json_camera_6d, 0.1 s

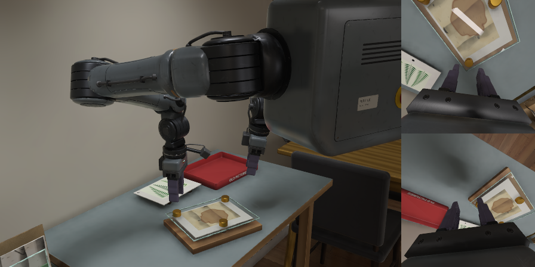R 161 108 1340, -14 90 40, -8 39 -92, 42. L -72 180 1253, 1 94 33, -22 32 -92, 42. Base. Camera 682, -1 -95 -32
{"right": {"position": [0.161, 0.108, 1.340], "rotation": [0.987, 0.162, -0.017, -0.080, 0.395, -0.915], "gripper": 0.042}, "left": {"position": [-0.072, 0.180, 1.253], "rotation": [0.974, 0.062, -0.216, -0.224, 0.323, -0.920], "gripper": 0.042}, "base": [0.000, 0.000, 0.000]}

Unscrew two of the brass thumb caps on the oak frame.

{"right": {"position": [0.114, 0.120, 1.334], "rotation": [0.884, 0.227, -0.409, -0.462, 0.294, -0.837], "gripper": 0.042}, "left": {"position": [-0.072, 0.181, 1.254], "rotation": [0.975, 0.052, -0.218, -0.223, 0.314, -0.923], "gripper": 0.042}, "base": [0.000, 0.000, 0.000]}
